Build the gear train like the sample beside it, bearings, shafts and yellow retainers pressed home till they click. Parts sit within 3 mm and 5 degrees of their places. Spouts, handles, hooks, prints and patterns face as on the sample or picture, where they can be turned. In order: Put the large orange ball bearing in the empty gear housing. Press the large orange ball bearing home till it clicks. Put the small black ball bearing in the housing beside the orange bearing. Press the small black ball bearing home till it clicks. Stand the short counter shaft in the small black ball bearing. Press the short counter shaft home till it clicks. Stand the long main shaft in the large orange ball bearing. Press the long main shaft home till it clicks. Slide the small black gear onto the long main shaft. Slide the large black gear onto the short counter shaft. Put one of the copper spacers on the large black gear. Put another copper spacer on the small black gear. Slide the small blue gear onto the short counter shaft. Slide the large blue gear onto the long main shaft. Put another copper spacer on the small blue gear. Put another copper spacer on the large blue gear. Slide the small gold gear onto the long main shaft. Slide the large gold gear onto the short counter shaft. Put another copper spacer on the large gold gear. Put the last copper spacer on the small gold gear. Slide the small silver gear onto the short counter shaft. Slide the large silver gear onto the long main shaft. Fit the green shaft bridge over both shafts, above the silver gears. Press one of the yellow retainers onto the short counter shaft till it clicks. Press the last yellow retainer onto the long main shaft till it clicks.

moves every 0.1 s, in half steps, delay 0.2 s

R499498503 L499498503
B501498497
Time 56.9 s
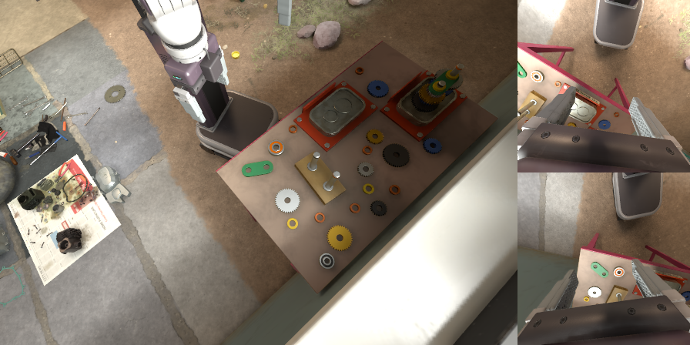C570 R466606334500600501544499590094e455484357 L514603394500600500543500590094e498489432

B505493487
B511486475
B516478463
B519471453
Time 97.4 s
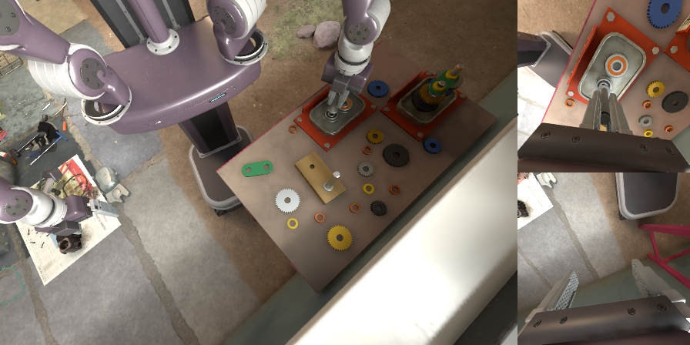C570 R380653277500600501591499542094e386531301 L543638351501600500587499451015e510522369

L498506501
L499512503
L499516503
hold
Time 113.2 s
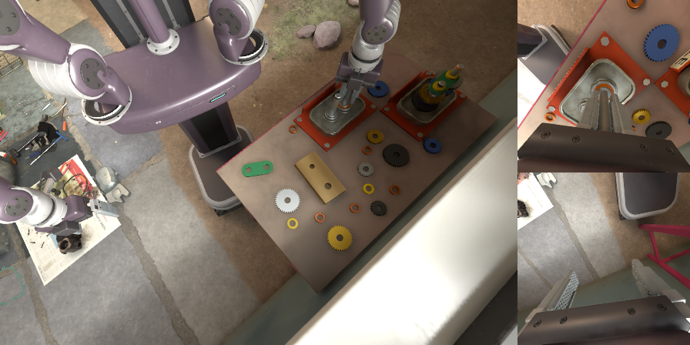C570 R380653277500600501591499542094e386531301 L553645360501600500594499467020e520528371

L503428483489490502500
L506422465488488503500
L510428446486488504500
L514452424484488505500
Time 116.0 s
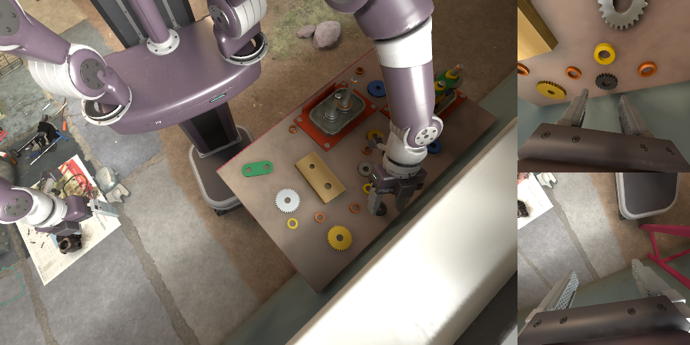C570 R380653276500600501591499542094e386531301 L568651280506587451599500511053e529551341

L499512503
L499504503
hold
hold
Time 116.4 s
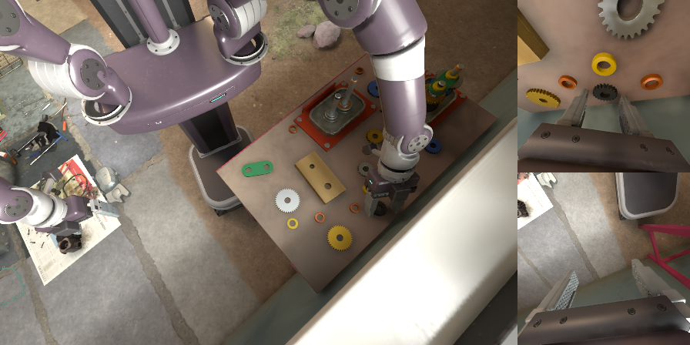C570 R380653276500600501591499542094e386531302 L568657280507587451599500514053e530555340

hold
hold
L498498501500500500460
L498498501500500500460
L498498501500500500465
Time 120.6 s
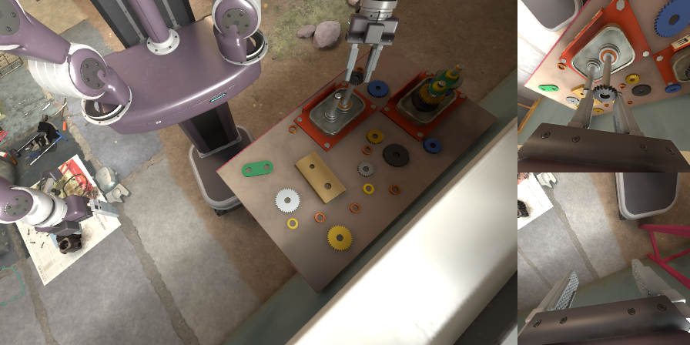C570 R380653277500600501591499542094e386531301 L552624358492587452599500484035e509524385

hold
hold
Re501500502 L500512500e520494501
L500528500
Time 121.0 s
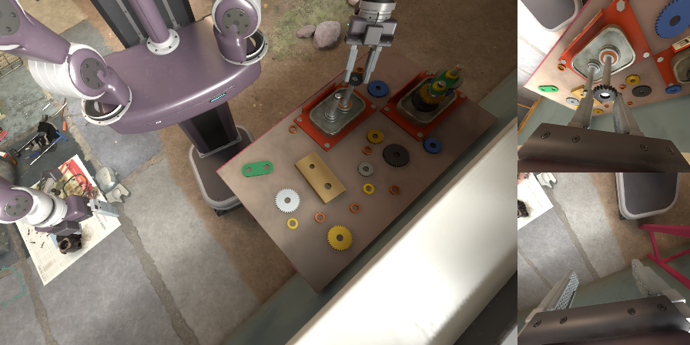C570 R380653277500600501591499542094e386531301 L552624358492587452599500484035e510524385

L498544501
L498554501
L498556501
L499556503
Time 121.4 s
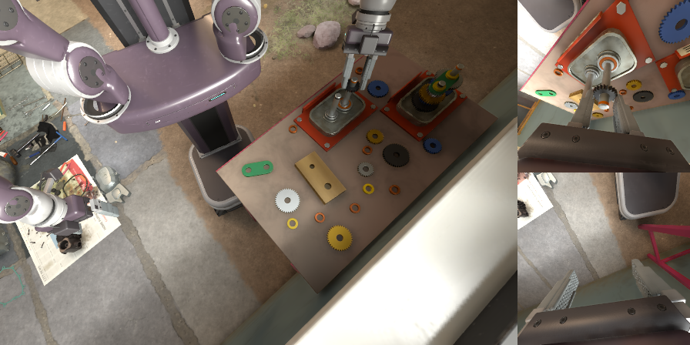C570 R380653277500600501591499542094e386531302 L552632357492587452599500483035e515526385

L500550500
L500540500
L498526501
L498514501
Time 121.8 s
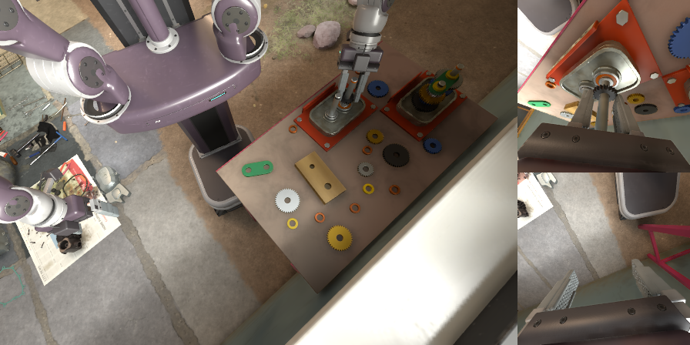C570 R380653277500600501591499542094e386531302 L553644357492587452599500483035e523533385

L498506501
hold
hold
hold
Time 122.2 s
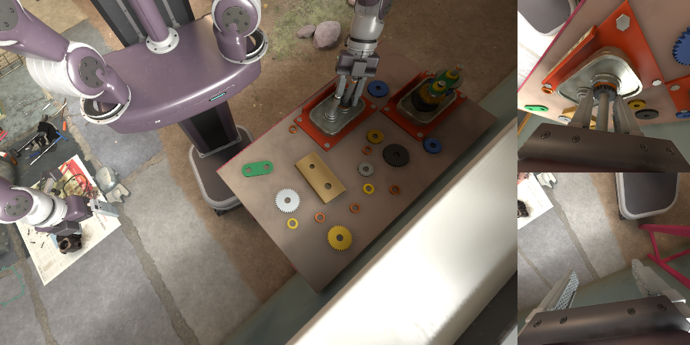C570 R380653277500600501591499542094e386531302 L552647357492587452599500484035e525536385

hold
L500498500500500500540
L500498500500500500540
L498498501500500500539
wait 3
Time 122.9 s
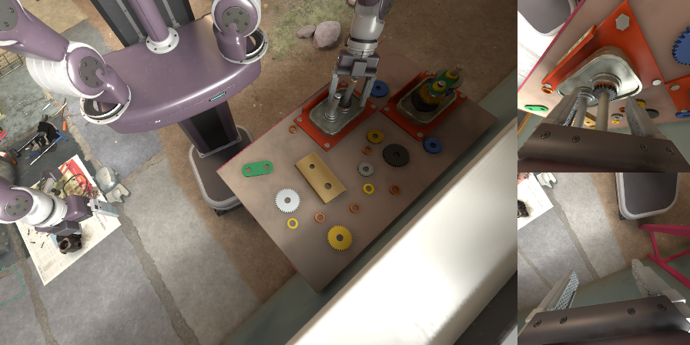C570 R380653277500600501591499542094e386531302 L553647357492587452599500483083e525536385

L500492500
L500480500
L500458500503502498500
L503432501509502496500
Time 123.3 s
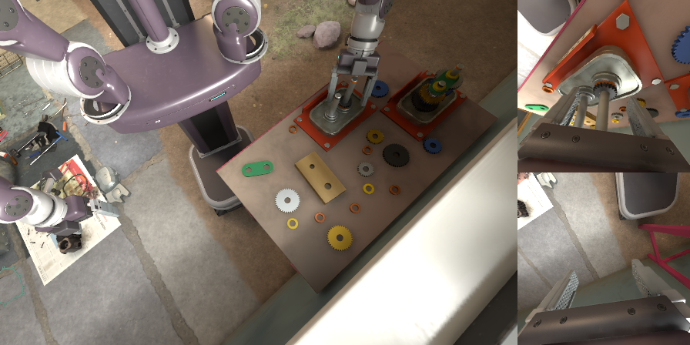C570 R380653277500600501591499542094e386531302 L553646357492587452599500484083e525536385

L508416494515502497500
L517408482518504498500
L533426464518506498500
L551460443518506498500
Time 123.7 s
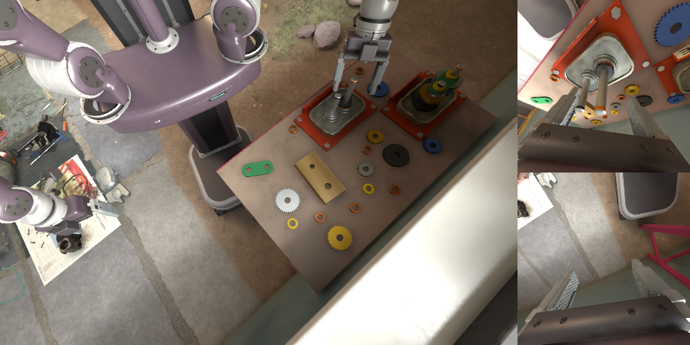C570 R380653277500600501591499542094e386531302 L554631356494591460598499482083e516526383

L560498431519504497500
L562530430518504495500
L559550433518504495500
L556558436518504495500
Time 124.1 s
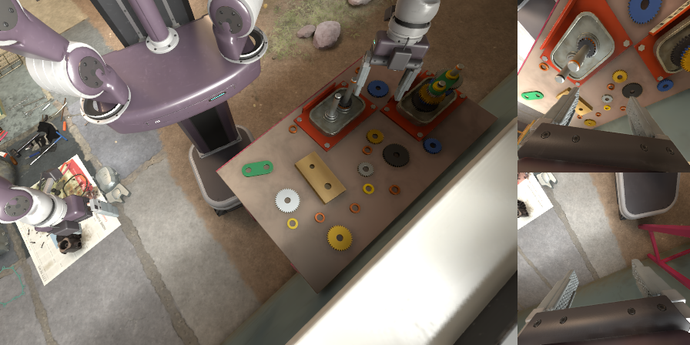C570 R380653277500600501591499542094e386531302 L565625344495596474598500479083e516524375

L553562439517504493500
L551562440517504493500
L547560445517504493500
L540554455514502493500
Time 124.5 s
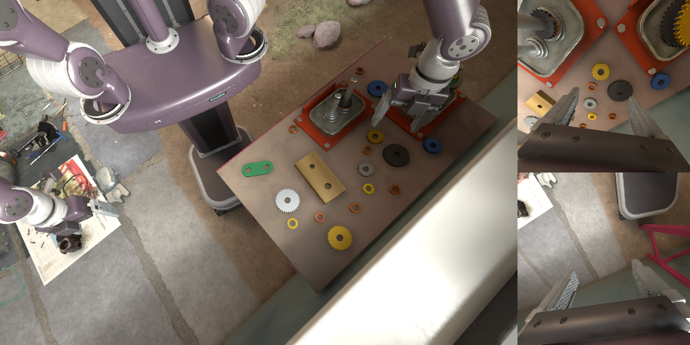C570 R380653276500600501591499542094e386531302 L577638330497599489597500476083e529535362

L527542468508502494500
L515528483505502497500
L507516493503500498500
hold
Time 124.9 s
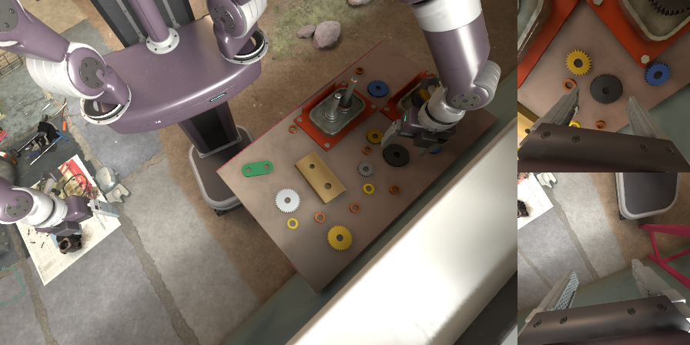C570 R380653276500600501591499542094e386531302 L585648321500600499596500474083e537549351

L500500500
hold
hold
L498510501
L499524503
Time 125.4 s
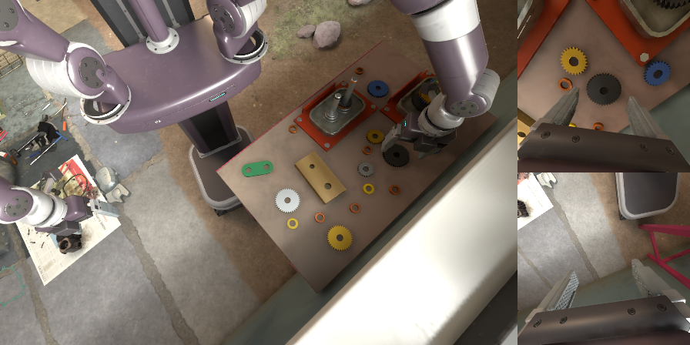C570 R380653277500600501591499542094e386531302 L586650320501600500597499474083e538551349

L499530503
L499532503
L498524501
L498514501
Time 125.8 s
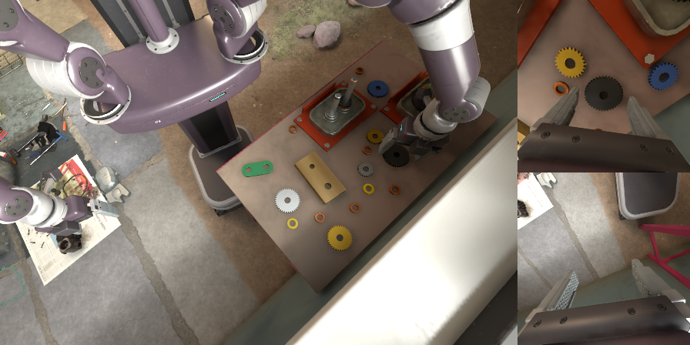C570 R380653276500600501591499542094e386531302 L586655320500600500597500474083e539554348

hold
hold
hold
hold
hold
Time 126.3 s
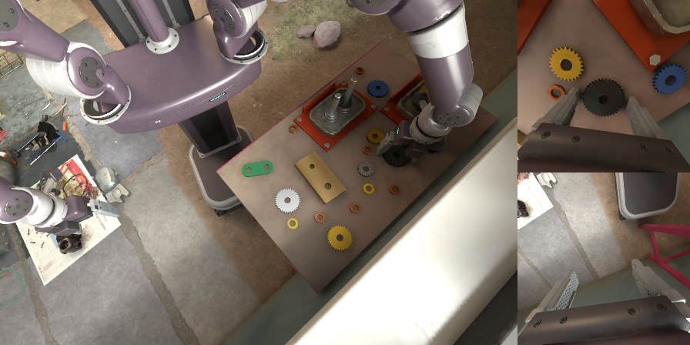C570 R380653276500600501591499542094e386531302 L586658320501600500597499474083e540557348

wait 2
L498498501499500498460
L498498501499500498460
L498498501500500500460
L498498501500500500490
L499490503500500500490
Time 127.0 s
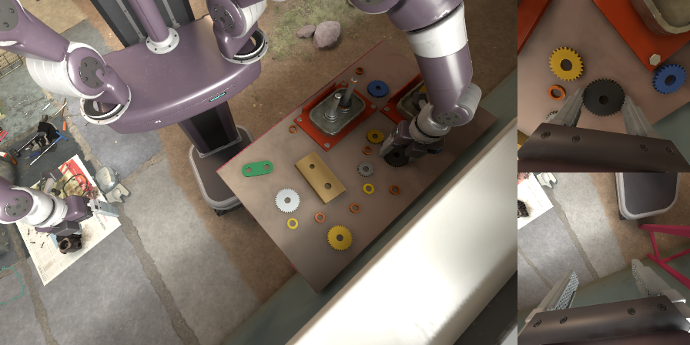C570 R380653277500600501591499542094e386531302 L586658320501600499597499474066e540556348

L498478504500500500490
L488458508500502500500
L473438518
L459426529500502500500
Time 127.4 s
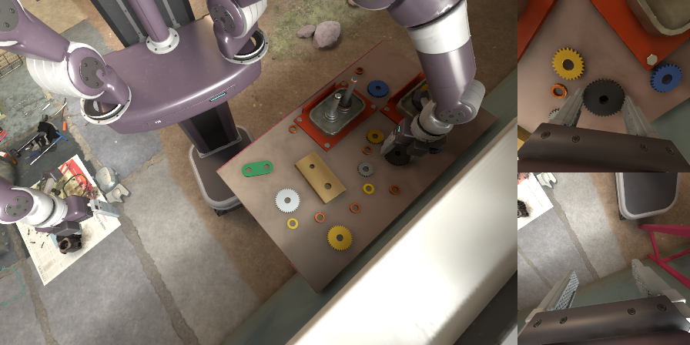C570 R380653276500600501591499542094e386531302 L585656320501600500596499474066e539555348

L444426539500504500500
L433432547
L429438552501502502500
L425444554501504502500
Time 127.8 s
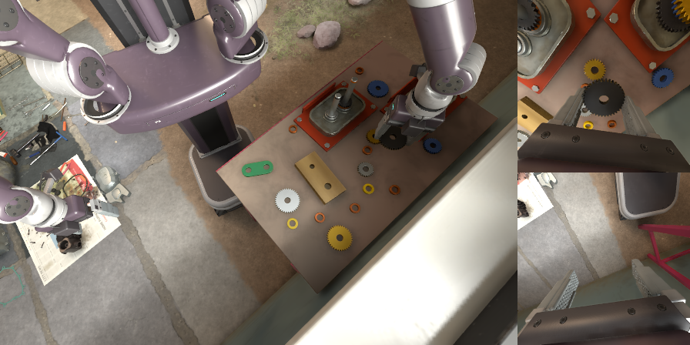C570 R380653277500600501591499542094e386531302 L576641327502600499596498471066e531541354

L425448554501504502500
L422454556
L420458557501504502500
L425466554
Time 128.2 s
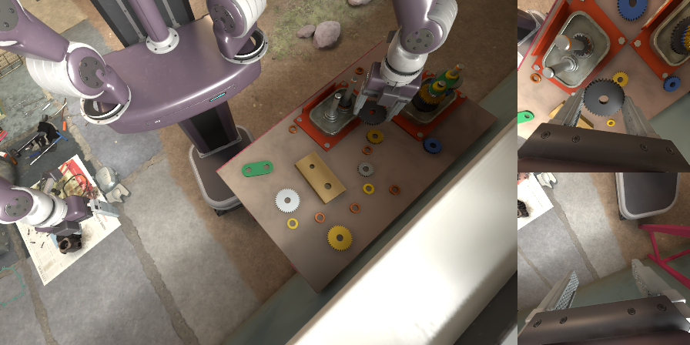C570 R380653277500600501591499542094e386531302 L560629339502600499595498469066e516527364

L435480547501502502500
L453496534
L474510519501502502500
L489512509
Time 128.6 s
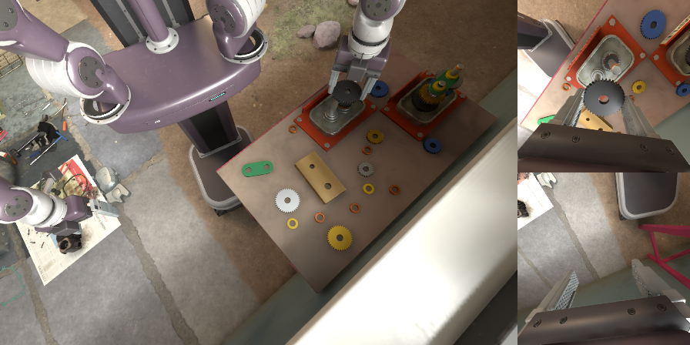C570 R380653277500600501591499542094e386531302 L545624350502600499595498468066e501519373

hold
hold
L498498501
hold
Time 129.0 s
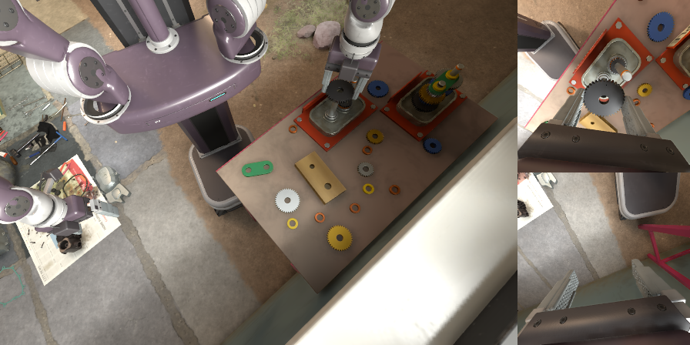C570 R380653276500600501591499542094e386531302 L543626351501600500594499467066e500519374

L500502500
L501510502
L501514502
L500510500
L498506501501500502500
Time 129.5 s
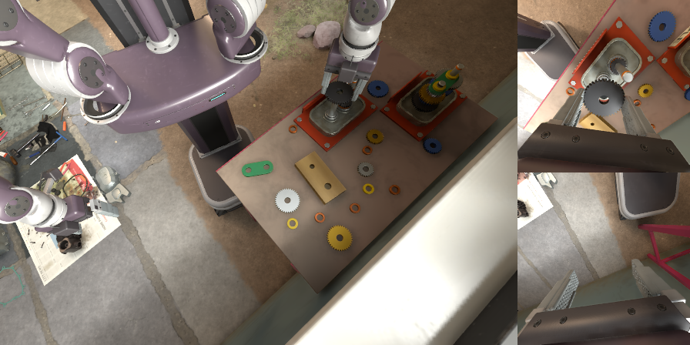C570 R380653277500600501591499542094e386531302 L543628351501600500594499467066e501519373

L498506501
hold
hold
L499498503
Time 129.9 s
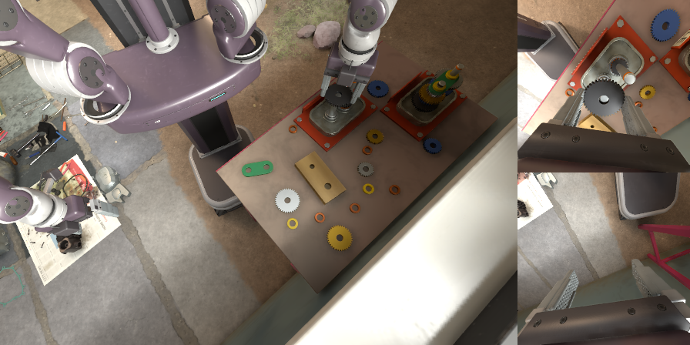C570 R380653277500600501591499542094e386531302 L543630351500600500594500467066e503520372

hold
hold
L500512500
L500530500
